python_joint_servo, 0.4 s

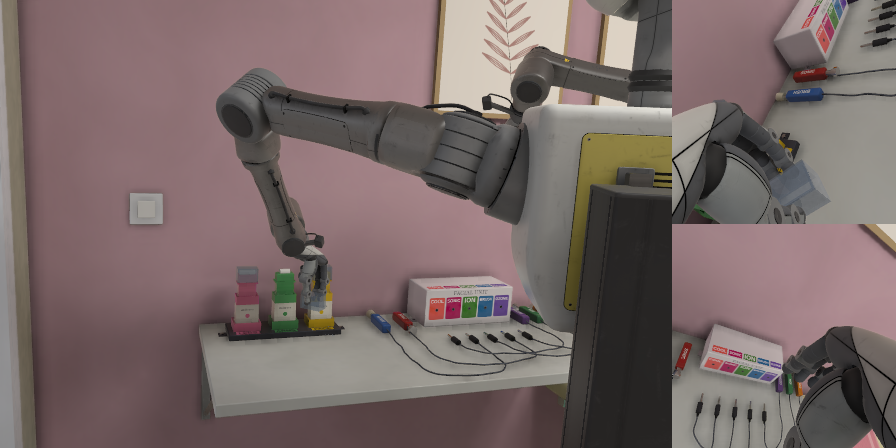R joints 100 29 -63 86 -114 94 -105, 610 93 456, 0 0 -100, 100 0 0, 104, tips 9 -10 133, 25 112 135, 7 113 135, -11 113 131. L joints 81 86 -130 98 47 2 53, 596 523 145, -1 -1 -100, -94 34 1, 25, tips 15 -29 134, 26 -70 136, 7 -70 135, -11 -47 60. Torso joints 899. Camera -765 304 563, 98 12 -17, 13 -99 5
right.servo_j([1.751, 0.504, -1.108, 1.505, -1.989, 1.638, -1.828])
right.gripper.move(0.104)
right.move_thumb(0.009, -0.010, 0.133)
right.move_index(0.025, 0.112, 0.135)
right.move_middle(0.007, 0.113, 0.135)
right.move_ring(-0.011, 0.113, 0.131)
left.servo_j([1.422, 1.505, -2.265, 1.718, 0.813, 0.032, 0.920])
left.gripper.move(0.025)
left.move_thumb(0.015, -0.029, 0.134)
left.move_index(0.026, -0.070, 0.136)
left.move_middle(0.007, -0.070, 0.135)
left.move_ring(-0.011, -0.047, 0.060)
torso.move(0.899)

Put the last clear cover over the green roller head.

right.servo_j([1.752, 0.504, -1.107, 1.505, -1.988, 1.639, -1.828])
left.servo_j([1.557, 1.456, -2.297, 1.623, 1.044, -0.136, 1.013])
left.gripper.move(0.010)
left.move_thumb(0.019, -0.068, 0.118)
left.move_index(0.023, -0.048, 0.128)
left.move_middle(0.006, -0.052, 0.127)
